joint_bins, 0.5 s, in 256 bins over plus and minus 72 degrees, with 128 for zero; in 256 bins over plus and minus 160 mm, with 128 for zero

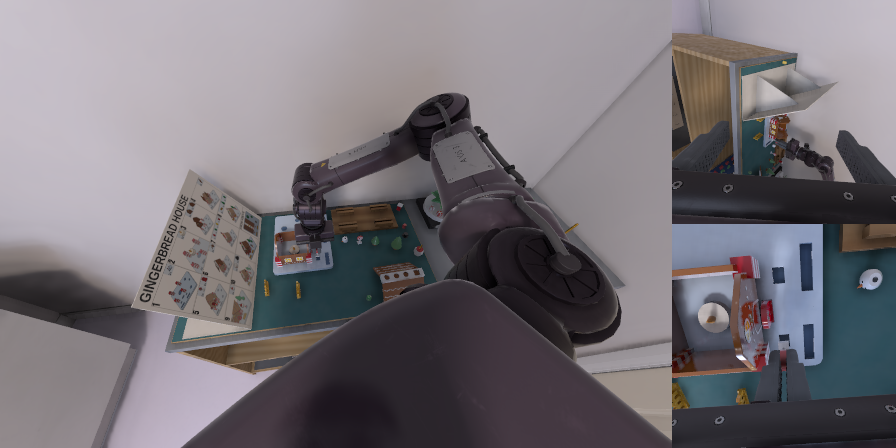R joints 91 45 -120 98 -61 -3 -8, 456 -233 80, 0 0 -100, -50 -87 0, 5. L joints 105 146 -86 122 -72 48 138, 263 440 364, 66 -56 -50, 45 -23 86, 110. Torso joints 859. Base. Head -38 52. Camera 113 -44 713, 48 -38 -79, -61 -79 0

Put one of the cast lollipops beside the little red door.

127 127 128 127 129 128 128 0 128 128 128 128 128 128 128 255 128 128 128 128 128 128
